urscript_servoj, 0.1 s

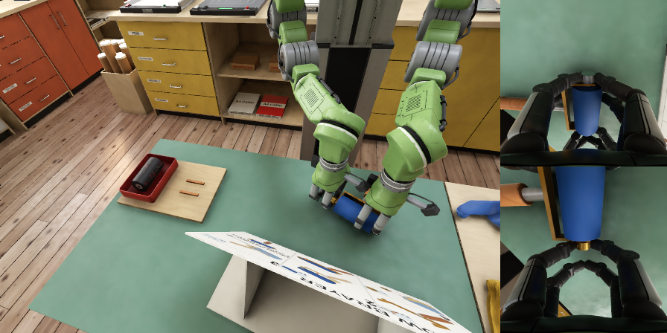R joints -19 -17 75 39 50 -126 95, 453 -46 29, -10 6 -99, 85 -51 -11, 15, tips 18 -16 147, 18 15 146, -18 8 143, -18 -5 143. L joints -17 -9 73 32 140 118 -55, 511 66 34, 0 0 -100, 85 -53 0, 15, tips 19 22 146, 18 -9 146, -18 -39 146, -18 36 146. Torso joints 692. Base. Camera 884 -123 603, -65 -20 -73, -21 97 -8
servoj([-0.3346, -0.3001, 1.3079, 0.6858, 0.8662, -2.2047, 1.6646]) # right
rq_move(224) # right
set_thumb([0.018, -0.016, 0.147]) # right
set_index([0.018, 0.015, 0.146]) # right
set_middle([-0.018, 0.008, 0.143]) # right
set_ring([-0.018, -0.005, 0.143]) # right
servoj([-0.2976, -0.1499, 1.2668, 0.5558, 2.4488, 2.0559, -0.9585]) # left
rq_move(224) # left
set_thumb([0.019, 0.022, 0.146]) # left
set_index([0.018, -0.009, 0.146]) # left
set_middle([-0.018, -0.039, 0.146]) # left
set_ring([-0.018, 0.036, 0.146]) # left
set_torso([0.692])
set_base([0.000, 0.000, 0.0000])

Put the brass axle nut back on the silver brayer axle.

servoj([-0.2647, -0.1604, 1.2768, 0.5088, 1.0320, -2.2847, 1.6616]) # right
rq_move(254) # right
set_thumb([0.018, -0.005, 0.143]) # right
set_index([0.016, 0.002, 0.142]) # right
set_middle([-0.018, 0.005, 0.142]) # right
set_ring([-0.018, -0.001, 0.141]) # right
servoj([-0.2990, -0.1490, 1.2662, 0.5541, 2.4483, 2.0554, -0.9618]) # left
rq_move(254) # left
set_thumb([0.019, 0.008, 0.141]) # left
set_index([0.018, 0.011, 0.136]) # left
set_middle([-0.018, -0.021, 0.143]) # left
set_ring([-0.018, 0.015, 0.142]) # left
set_base([0.000, 0.000, 0.0001])
